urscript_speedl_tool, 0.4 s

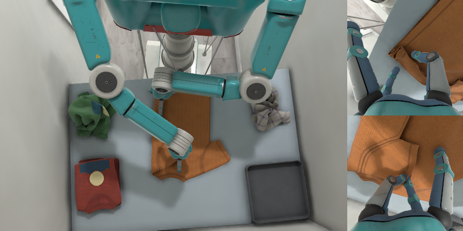R 26 1096 5, 3 99 -13, 100 -4 -6, 0, tips 0 -3 123, 76 0 122, 0 3 127, -75 0 122. L -47 1101 234, -7 100 0, 100 7 -6, 40, tips 0 27 123, 96 0 109, 0 -27 123, -96 0 109. Base. Camera 1932, 0 99 13, 100 0 0

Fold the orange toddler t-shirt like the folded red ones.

speedl(in_tool([0.000, 0.003, 0.003, 0.00, 0.00, 0.00]), a=5) # right
rq_move(255) # right
set_thumb([0.000, 0.000, 0.000]) # right
set_index([0.000, 0.000, 0.000]) # right
set_middle([0.000, 0.000, 0.000]) # right
set_ring([0.000, 0.000, 0.000]) # right
speedl(in_tool([-0.001, -0.007, 0.007, -0.40, -0.01, 0.00]), a=5) # left
rq_move(177) # left
set_thumb([0.000, 0.000, 0.000]) # left
set_index([0.000, 0.000, 0.000]) # left
set_middle([0.000, 0.000, 0.000]) # left
set_ring([0.000, 0.000, 0.000]) # left
set_base([0.000, 0.000, 0.000])
